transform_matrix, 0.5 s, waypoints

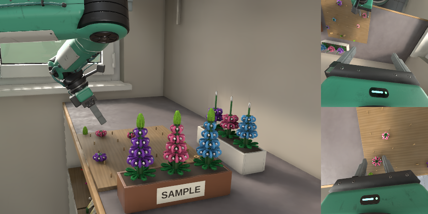R 513 -37 73, 51 -2 -86, -3 -100 1, 47. L 626 63 431, 0 0 -100, 0 100 0, 110. Base. Camera 315 -996 358, 38 89 -25, 92 -39 2
right matrix: 0.859 -0.027 0.511 0.513 -0.020 -1.000 -0.019 -0.037 0.512 0.006 -0.859 0.073; gripper: 0.047
left matrix: -1.000 0.000 -0.002 0.626 0.000 1.000 0.001 0.063 0.002 0.001 -1.000 0.431; gripper: 0.110
base: 0.000 0.000 0.000

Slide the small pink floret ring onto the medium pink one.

right matrix: 0.859 -0.027 0.510 0.514 -0.021 -1.000 -0.019 -0.042 0.511 0.006 -0.860 0.032
left matrix: -1.000 0.000 -0.002 0.626 0.000 1.000 0.002 0.063 0.002 0.002 -1.000 0.431
